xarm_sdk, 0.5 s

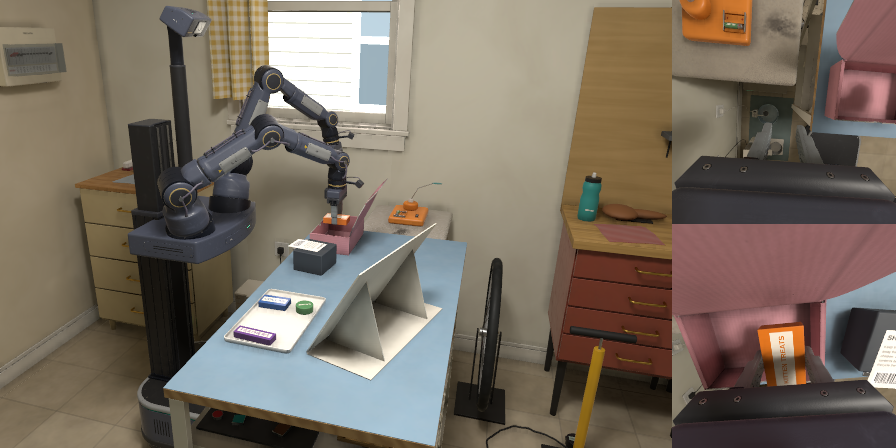R 487 176 115, 0 0 -100, 0 -100 0, 53. L 400 479 211, 21 0 -98, 0 -100 0, 34. Base. Camera 1003 -1628 776, -26 90 -34, 96 28 1
right.set_servo_cartesian([486.8, 176.1, 115.1, -179.8, -0.1, -0.1])
right.set_gripper_position(411)
left.set_servo_cartesian([399.9, 478.7, 211.0, 179.9, -11.9, -0.2])
left.set_gripper_position(263)
base.move(0.0, 0.0, 0.0)

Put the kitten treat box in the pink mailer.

right.set_servo_cartesian([486.5, 177.8, 40.5, -179.9, 0.0, 0.4])
right.set_gripper_position(318)
left.set_servo_cartesian([400.0, 478.8, 210.9, 180.0, -11.9, -0.2])
base.move(0.1, 0.1, 0.0)
